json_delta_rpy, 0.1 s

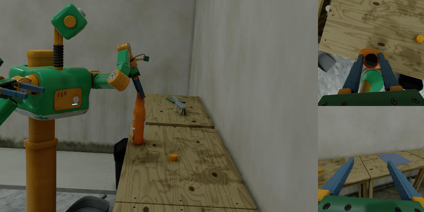R 319 -263 1160, 91 41 -7, 41 -91 -6, 80. L 210 347 1073, 17 36 -92, 91 -41 0, 34. Camera 1542 -920 1446, -67 70 -22, 71 70 6

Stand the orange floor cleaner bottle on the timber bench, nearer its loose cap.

{"right": {"position": {"x": 0.0, "y": 0.5, "z": 0.1}}, "left": {"position": {"x": 3.7, "y": 1.4, "z": 9.2}, "rotation": {"roll": -0.3, "pitch": 0.2, "yaw": -2.2}, "grip": 0.31}}
